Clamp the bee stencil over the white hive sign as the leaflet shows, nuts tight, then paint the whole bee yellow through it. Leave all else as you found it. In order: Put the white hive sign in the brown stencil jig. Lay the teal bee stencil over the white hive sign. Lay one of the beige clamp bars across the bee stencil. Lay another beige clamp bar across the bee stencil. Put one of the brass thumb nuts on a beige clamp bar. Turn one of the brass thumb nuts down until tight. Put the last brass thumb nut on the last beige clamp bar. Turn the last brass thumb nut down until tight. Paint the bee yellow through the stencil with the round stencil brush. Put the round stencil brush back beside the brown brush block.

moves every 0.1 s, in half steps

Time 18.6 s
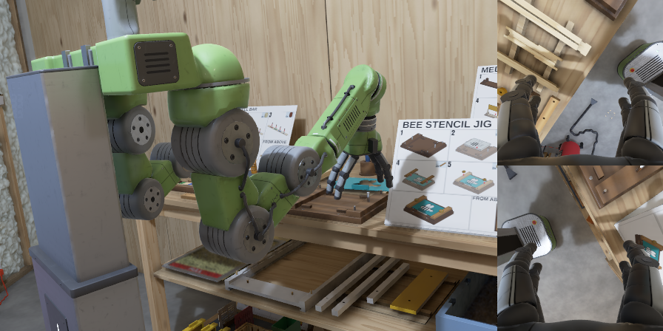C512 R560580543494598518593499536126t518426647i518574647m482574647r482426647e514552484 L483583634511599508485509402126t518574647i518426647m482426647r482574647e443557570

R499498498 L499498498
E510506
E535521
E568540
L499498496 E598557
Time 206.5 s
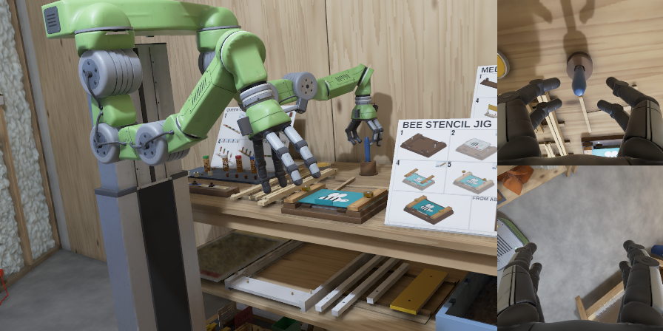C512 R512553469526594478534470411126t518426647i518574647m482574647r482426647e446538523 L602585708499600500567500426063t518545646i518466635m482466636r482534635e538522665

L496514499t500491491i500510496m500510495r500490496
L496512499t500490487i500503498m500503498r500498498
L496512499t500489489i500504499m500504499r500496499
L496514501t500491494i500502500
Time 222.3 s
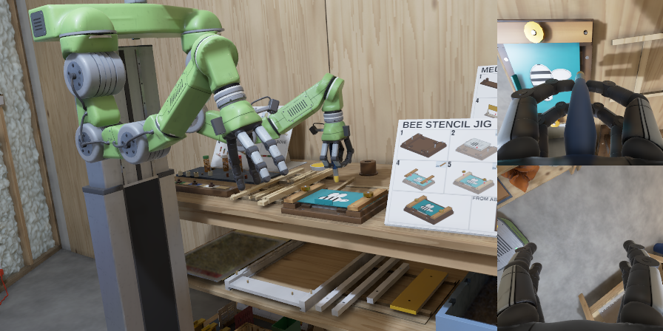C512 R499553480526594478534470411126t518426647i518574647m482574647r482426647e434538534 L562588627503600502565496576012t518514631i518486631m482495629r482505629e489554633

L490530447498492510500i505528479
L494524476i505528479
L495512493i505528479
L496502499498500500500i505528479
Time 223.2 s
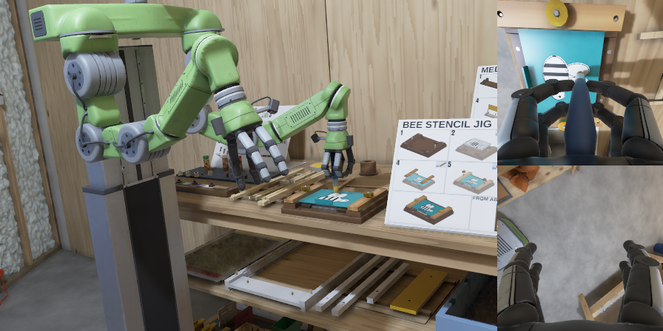C512 R499553480526594478534470411126t518426647i518574647m482574647r482426647e434538534 L561593619499600501563500578012t518514631i518486631m482495629r482505629e490556631

L493506505i505528479
L489510504i505528479
L491512502500500502500i505528479
L499510506i505528479e502498502
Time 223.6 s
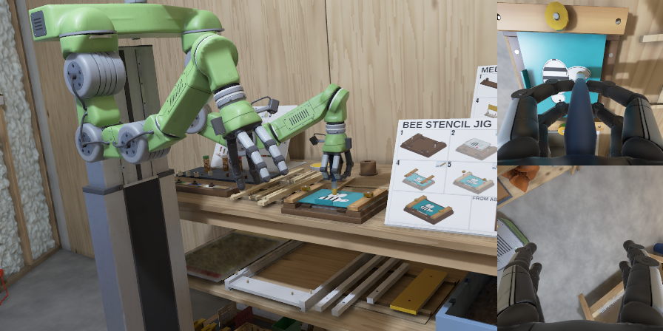C512 R499553480526594478534470411126t518426647i518574647m482574647r482426647e434538534 L560595620498600501563500578012t518514631i518486631m482495629r482505629e489557632

L505506517i505528479
L508504520i505528480
L507504507i505528480
L503504496i505528480
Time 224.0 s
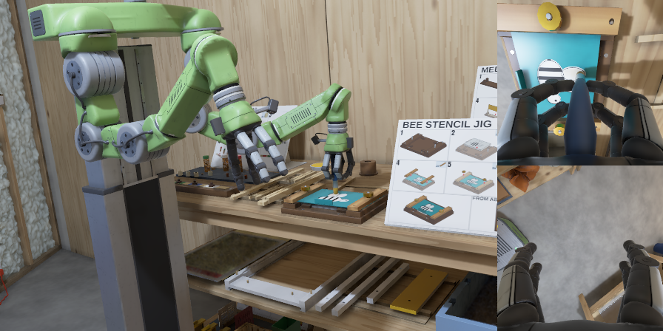C512 R499553480526594478534470411126t518426647i518574647m482574647r482426647e434538534 L561595622498600501563501578012t518514631i518486631m482495629r482505629e490556632

L498504489i505528480
Li505528480e490486500
L498504500i505528480
L498504508i505528480
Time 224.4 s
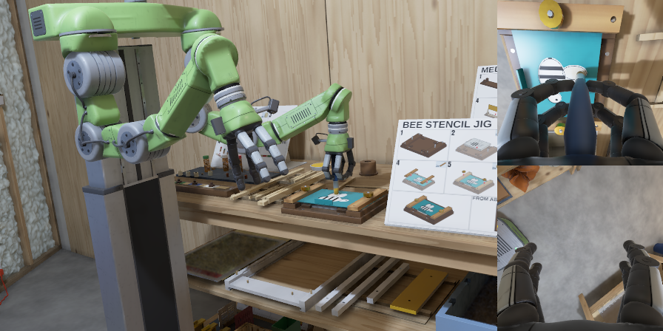C512 R499553480526594478534470411126t518426647i518574647m482574647r482426647e434538534 L561595621498600501563500578012t518514631i518486631m482495629r482505629e490555632

L497504514i505528480
Li505528480e489488504
L498504502i505528480
L499504494i505528480
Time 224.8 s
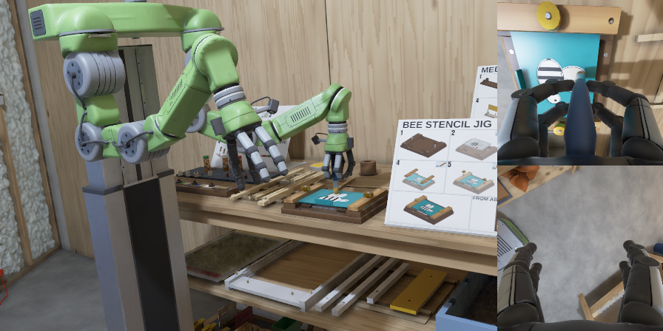C512 R499553480526594478534470411126t518426647i518574647m482574647r482426647e434538534 L561595622498600501563500578012t518514631i518486631m482495629r482505629e490554632

L496504489i505528480
Li505528480
L498504500i505528480
L498504508498500500500i505528480
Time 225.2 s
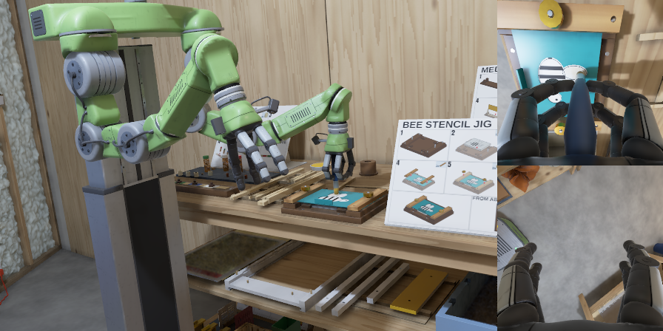C512 R499553480526594478534470411126t518426647i518574647m482574647r482426647e434538534 L561595621498600501563500578012t518514631i518486631m482495629r482505629e490554632

L497504514i505528480
Li505528480
L497504504i505528480
L499504494i505528480
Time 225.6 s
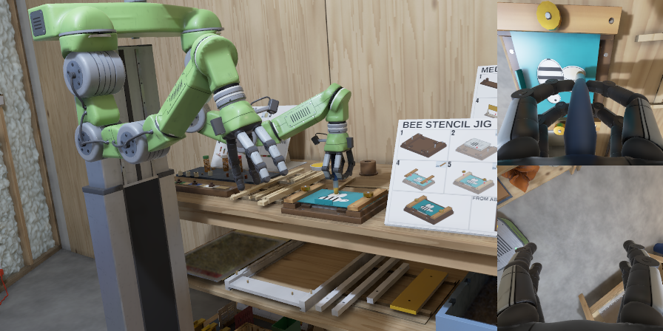C512 R499553480526594478534470411126t518426647i518574647m482574647r482426647e434538534 L561595622498600501563501578012t518514631i518486631m482495629r482505629e489555632

L496504489i505528480
L493504484i505528480
L488504479i505528480
L482504478i505527480
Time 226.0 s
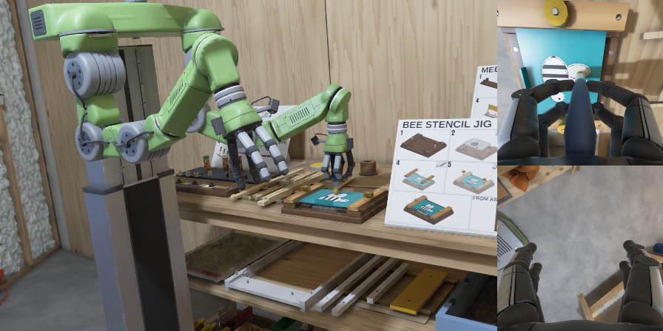C512 R500553480526594478534470411126t518426647i518574647m482574647r482426647e434538534 L560595619498600501563500578012t518514631i518486631m482495629r482505629e489555631

L477504481i505527480
L476504487i505527480
L478504500i505527480
L484504509i505527480
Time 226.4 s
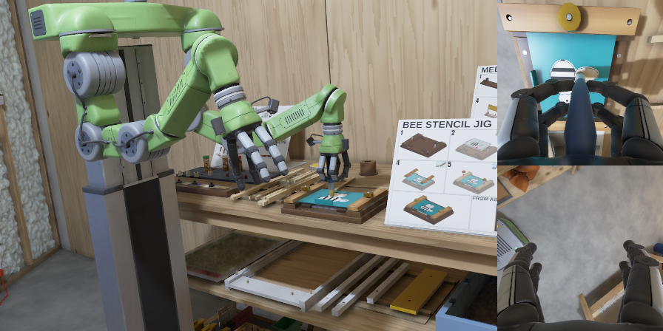C512 R499553480526594478534470411126t518426647i518574647m482574647r482426647e434538534 L556595617499600501563500578012t518514631i518486631m482495629r482505629e486555631

L494504519i505528480
L504504523i505528480
L512504525i505528480
L516504521i505528479
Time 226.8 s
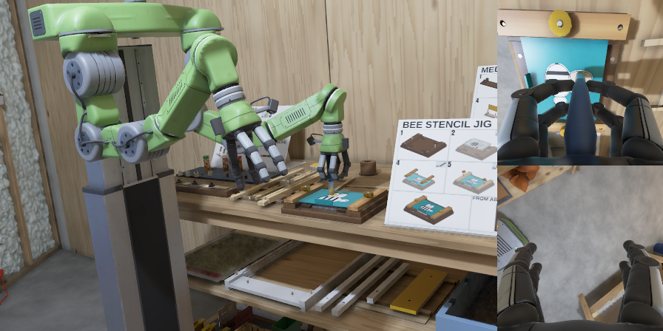C512 R499553480526594478534470411126t518426647i518574647m482574647r482426647e434538534 L558595621498600500563501578012t518514631i518486631m482495629r482505629e486555632

L519504518i505528480
L517504507i505528480
L511504494i505528480
L501504484i505528480
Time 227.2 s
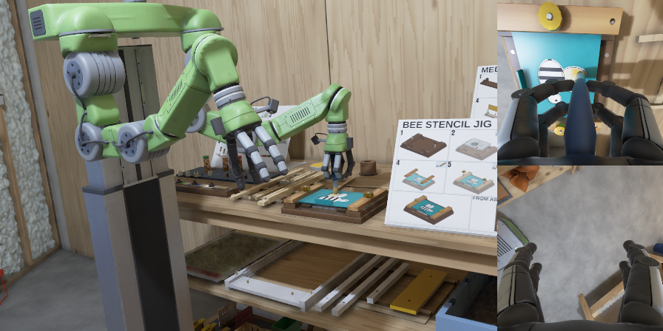C512 R499553480526594478534470411126t518426647i518574647m482574647r482426647e434538534 L561595621498600501563501578012t518514631i518486631m482495629r482505629e489555632

L492504480i505528480
L484504479i505527480
L479504480i505527480
L477504483i506527480
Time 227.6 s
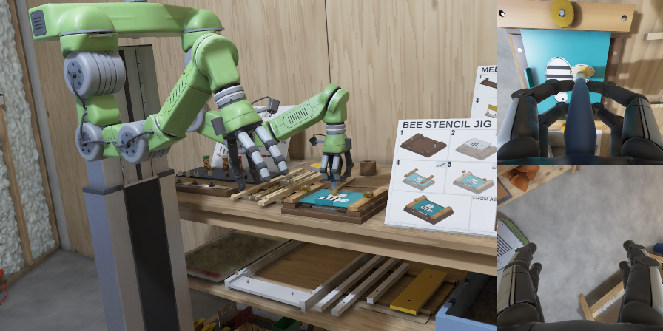C512 R499553480526594478534470411126t518426647i518574647m482574647r482426647e434538534 L559595617499600501563500578012t518514631i518486631m482495629r482505629e488555631

L475504491i506527480
L481504504i506527480
L491504517i506527480
L502504523i506528480
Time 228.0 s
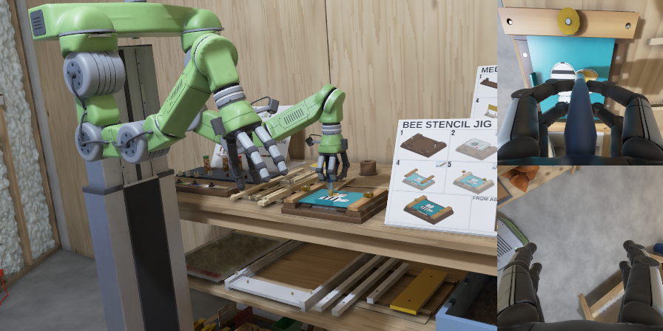C512 R499553480526594478534470411126t518426647i518574647m482574647r482426647e434538534 L556595618498600501563501578012t518514631i518486631m482495629r482505629e485555632

L510504524i506528479
L514504523i506528479
L519504520i506528479
L518504512i506528479
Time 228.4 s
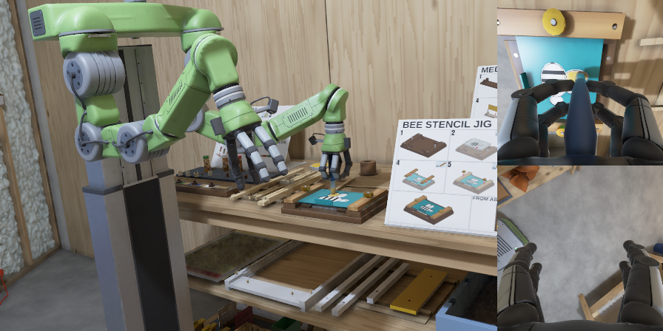C512 R499553480526594478534470411126t518426647i518574647m482574647r482426647e434538534 L559595622498600500563501578012t518514631i518486631m482495629r482505629e488555632

L515504499i506528479
L506504489i506528479
L496504481i506528480
L486504477i506527480
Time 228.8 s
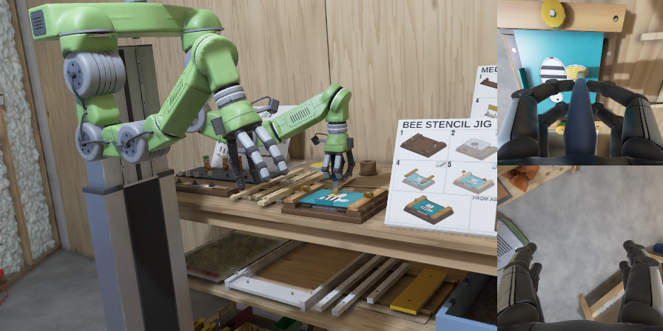C512 R500553480526594478534470411126t518426647i518574647m482574647r482426647e434538534 L560595620498600501563500578012t518514631i518486631m482495629r482505629e489555632

L482504478i506527480
L477504481i506527480
L474504489i506527480
L477504493i506527480
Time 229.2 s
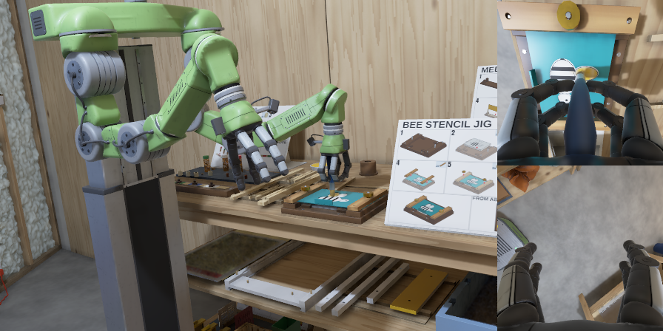C512 R499553480526594478534470411126t518426647i518574647m482574647r482426647e434538534 L557595617499600501563500578012t518514631i518486631m482495629r482505629e486555631

Li506527480
Li506527480
L496504501i506527480
Li506527480
L496500501i506528480
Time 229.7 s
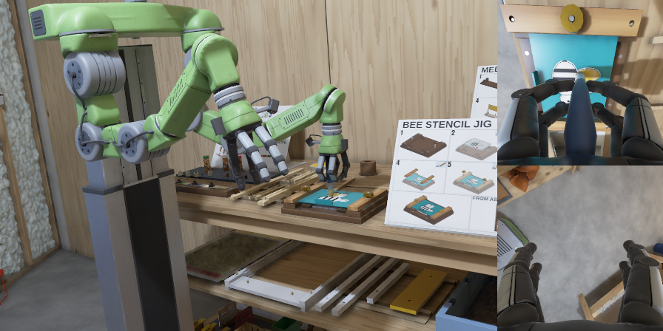C512 R499553480526594478534470411126t518426647i518574647m482574647r482426647e434538534 L556595616499600501563500578012t518514631i518486631m482495629r482505629e485556631

L496492501i506528480
L495486495i506528479
L491488482i506528479
L490500478i506528479
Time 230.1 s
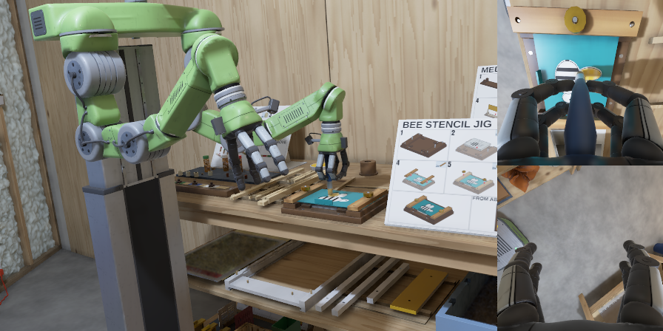C512 R499553480526594478534470411126t518426647i518574647m482574647r482426647e434538534 L555593615498600501563501578012t518514631i518486631m482495629r482505629e485554631

L492512486i506528479
L496514499i506528479
L497508507i506528479
L498504508i506528479
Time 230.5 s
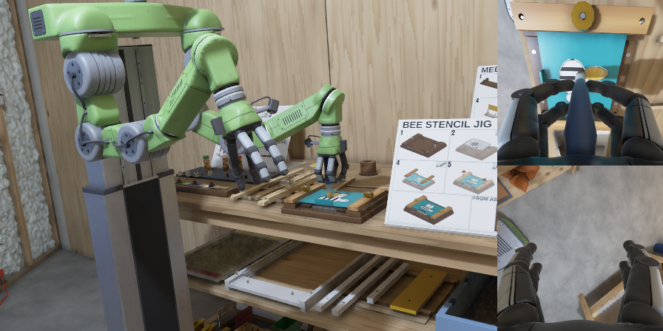C512 R499553480526594478534470411126t518426647i518574647m482574647r482426647e434538534 L554595613498600501563501578012t518514631i518486631m482495629r482505629e484556631

L508504502i506528479
L511504494i506528479
L508504489i506528479
L500504490i506528479
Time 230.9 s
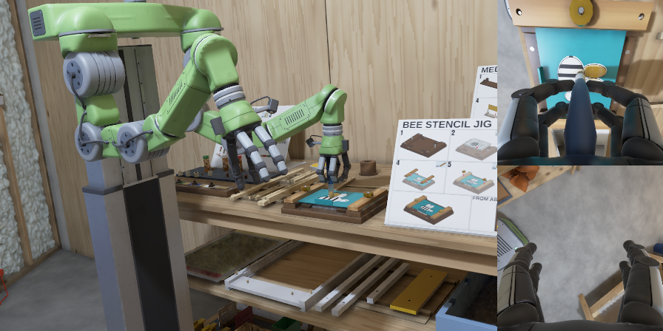C512 R499553480526594478534470411126t518426647i518574647m482574647r482426647e434538534 L556595612498600501563501578012t518514631i518486631m482495629r482505629e486556630

L486504497i506528479
L478504506i506528479
L477504514i506528479
L485504515i506528479
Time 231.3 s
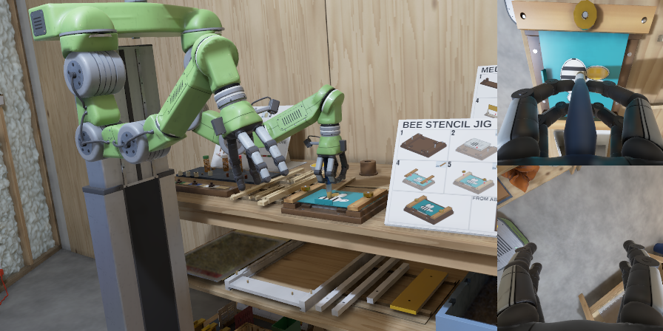C512 R499553480526594478534470411126t518426647i518574647m482574647r482426647e434538534 L554595613499600501563500578012t518514631i518486631m482495629r482505629e484556631

L495504513i506528479
L507504507i506528479
L515504499i506528479
L518504493i506528479
